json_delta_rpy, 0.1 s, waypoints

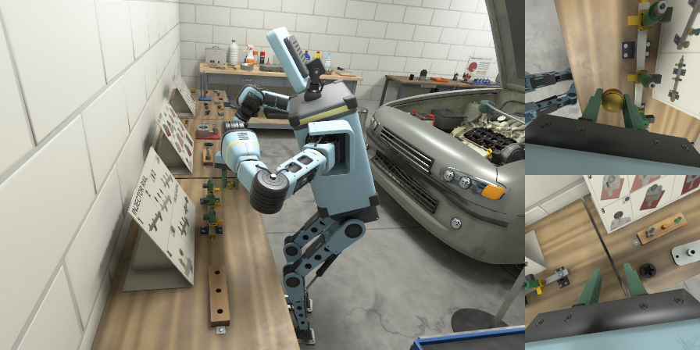R 452 -62 196, 50 1 -87, 2 -100 0, 40. L 375 274 149, -1 1 -100, 100 -4 -1, 35. Base. Camera 224 1304 729, 3 -89 -45, -99 -8 8

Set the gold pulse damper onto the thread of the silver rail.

{"right": {"position": {"x": 0.5, "y": 0.5, "z": -0.8}}, "left": {"position": {"x": 36.4, "y": -52.3, "z": 8.4}, "rotation": {"roll": -0.1, "pitch": -0.5, "yaw": 0.4}, "grip": 0.00}, "base": {"forward": -0.4, "left": 0.5, "turn_left": 0.0}}
